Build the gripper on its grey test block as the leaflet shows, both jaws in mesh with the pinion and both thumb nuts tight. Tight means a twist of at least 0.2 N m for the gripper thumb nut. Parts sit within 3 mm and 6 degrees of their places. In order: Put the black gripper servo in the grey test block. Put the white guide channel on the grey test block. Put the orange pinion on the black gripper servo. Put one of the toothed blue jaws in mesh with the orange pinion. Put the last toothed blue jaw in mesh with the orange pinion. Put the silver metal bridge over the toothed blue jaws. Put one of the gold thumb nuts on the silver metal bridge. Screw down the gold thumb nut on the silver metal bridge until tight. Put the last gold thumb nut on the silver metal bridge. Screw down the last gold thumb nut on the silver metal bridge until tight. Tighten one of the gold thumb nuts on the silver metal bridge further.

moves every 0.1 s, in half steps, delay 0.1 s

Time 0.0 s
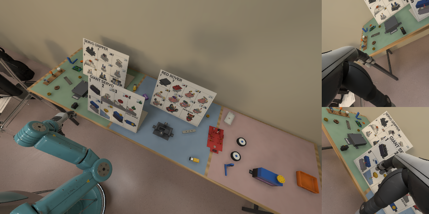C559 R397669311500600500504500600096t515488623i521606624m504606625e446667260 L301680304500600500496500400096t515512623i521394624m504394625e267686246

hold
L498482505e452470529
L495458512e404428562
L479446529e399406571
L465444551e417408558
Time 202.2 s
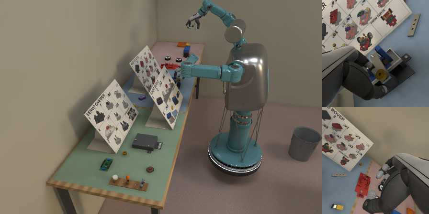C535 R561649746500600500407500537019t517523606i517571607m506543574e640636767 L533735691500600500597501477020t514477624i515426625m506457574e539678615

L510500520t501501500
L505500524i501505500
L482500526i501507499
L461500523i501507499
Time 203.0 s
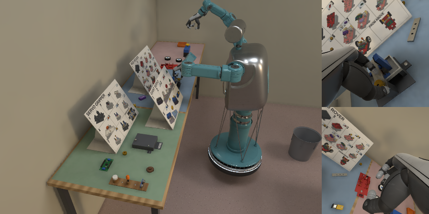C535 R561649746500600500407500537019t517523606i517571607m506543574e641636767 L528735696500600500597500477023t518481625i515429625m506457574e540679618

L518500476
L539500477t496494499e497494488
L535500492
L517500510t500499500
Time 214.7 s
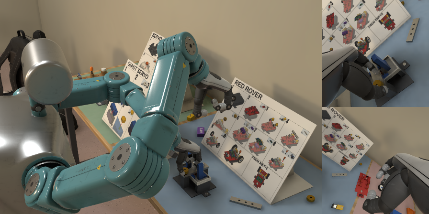C528 R533623468500600500593500537019t517523606i517571607m506543574e490610399 L522709527500600500414500449021t516480624i515431625m506457574e460653575

Lt497496500
Lt496495500
Lt496494499
L499500506t495493499
L496500512
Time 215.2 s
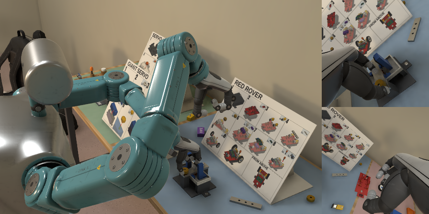C528 R533623468500600500593500537019t517523606i517571607m506543574e490610399 L522709528500600500414500450023t518481625i515428626m506456574e459653576

L490502515t494493499
L471502507t493492499
L455500494
L469500481t499497499e501494498
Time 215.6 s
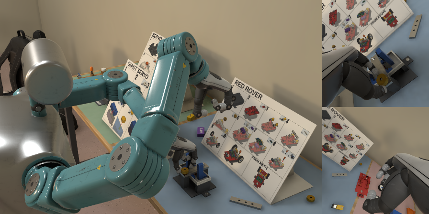C528 R533623469500600500593500537019t517523606i517571607m506543574e490610399 L518709529500600500414500449018t512475624i515428626m506456574e458653579

L493500478t503502500
L507500479t503504500
L513500480i501505499
L530500495t501502500i501507499
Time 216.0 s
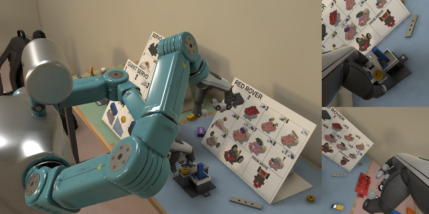C528 R533623469500600500593500537019t517523606i517571607m506543574e490610399 L517709525500600500414500449021t514477624i515424626m506456574e459652576

L544500512i501507499
L530500520i500502500
L507500517i500499500
L498500512t500497500
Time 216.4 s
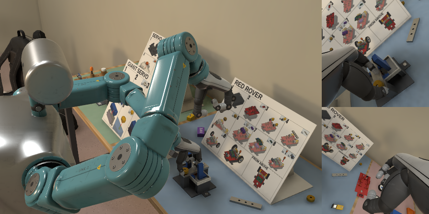C528 R533623468500600500593500537019t517523606i517571607m506543574e490610399 L522709527500600500414500450022t516481624i516430625m506457574e460653575

hold
Lt497495500
Lt497494499
L499502506t497497499i499501500
L491502504t498491498i500506499m500500499
L484502500500498500500t499481496i502516496m500500497
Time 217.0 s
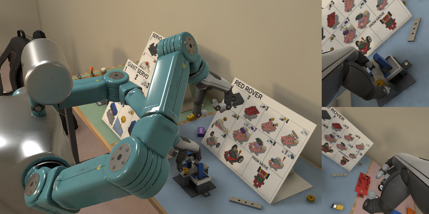C528 R533623468500600500593500537019t517523606i517571607m506543574e490610399 L522709528500600500414500450023t518481625i515429625m506456574e459653576

L483500498500486500500t501470492i504525492
L488498498500474500500t500473492i503522492m500500497e509496480
L494500499502462501500t497504501i498491502m500500502
L496500503502454501500t497507501i497490502
